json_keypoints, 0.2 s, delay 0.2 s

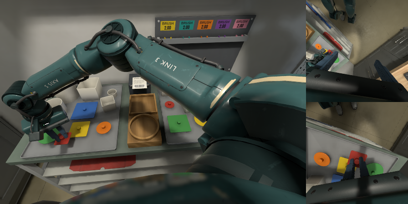R 516 36 927, 1 -1 -100, 5 100 -1, 14. L 331 279 1273, 0 0 -100, 0 100 0, 110. Base. Head -40 45. Camera 91 -52 1376, 54 -46 -71, -65 -76 0
{"right": {"points": [515.0, 36.5, 1046.8, 515.4, 18.4, 926.9, 517.0, 52.7, 926.7]}, "left": {"points": [331.2, 278.9, 1392.6, 331.3, 343.8, 1272.5, 331.4, 213.8, 1272.6]}, "base": [0.0, 0.0, 0.000], "head": [-0.702, 0.787]}

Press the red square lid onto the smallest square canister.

{"right": {"points": [473.4, -42.9, 1069.0, 471.4, -53.7, 949.0, 475.8, -34.0, 948.9]}, "left": {"points": [331.1, 278.6, 1392.6, 331.2, 343.6, 1272.6, 331.3, 213.6, 1272.7]}, "base": [-0.1, 0.0, 0.000]}
